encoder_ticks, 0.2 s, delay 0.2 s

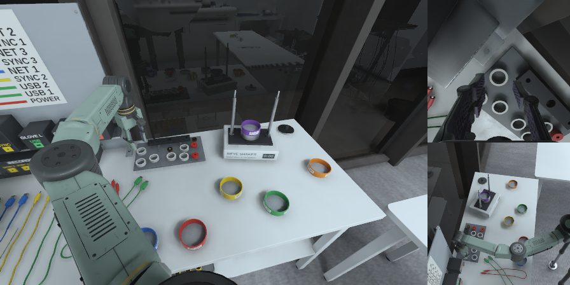R joints -41 97 95 51 82 90 126, 880 176 834, -1 0 -100, 69 -73 0, 47. Torso joints 618. Base. Head -12 42. Camera 238 -17 1355, 73 -15 -67, -21 -98 0
1587,3146,3131,2631,2977,3076,3484,47,618,0,0,2048,1911,2525

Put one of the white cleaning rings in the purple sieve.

1588,3146,3132,2626,2979,3075,3487,47,618,0,0,2048,1912,2525
